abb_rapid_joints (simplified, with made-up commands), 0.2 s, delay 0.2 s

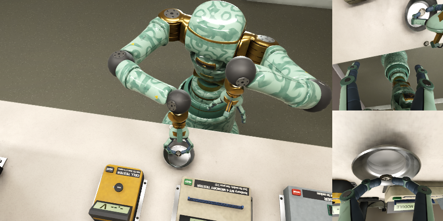R joints 107 17 -82 93 72 -79 -40, 505 53 827, 43 23 -87, -45 89 1, 14, tips 0 -14 85, 0 11 86. L joints 124 42 -74 101 -67 116 -24, 395 140 949, 0 0 -100, 0 -100 0, 83, tips 0 50 96, 0 -49 97. Torso joints 158. Camera 845 166 1576, -51 -24 -82, -42 91 0
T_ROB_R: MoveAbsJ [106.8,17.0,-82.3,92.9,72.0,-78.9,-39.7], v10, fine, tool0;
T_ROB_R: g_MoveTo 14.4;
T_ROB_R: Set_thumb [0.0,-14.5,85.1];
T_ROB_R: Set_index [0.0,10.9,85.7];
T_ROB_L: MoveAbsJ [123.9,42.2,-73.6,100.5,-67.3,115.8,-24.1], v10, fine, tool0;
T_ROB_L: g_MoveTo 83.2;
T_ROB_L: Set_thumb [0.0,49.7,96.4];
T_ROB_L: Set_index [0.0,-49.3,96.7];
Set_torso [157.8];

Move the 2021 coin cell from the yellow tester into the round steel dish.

T_ROB_R: MoveAbsJ [104.6,17.0,-83.6,93.3,69.6,-77.3,-38.8], v50, fine, tool0;
T_ROB_R: g_MoveTo 0.0;
T_ROB_R: Set_thumb [0.0,-4.8,78.7];
T_ROB_R: Set_index [0.0,-1.5,77.9];
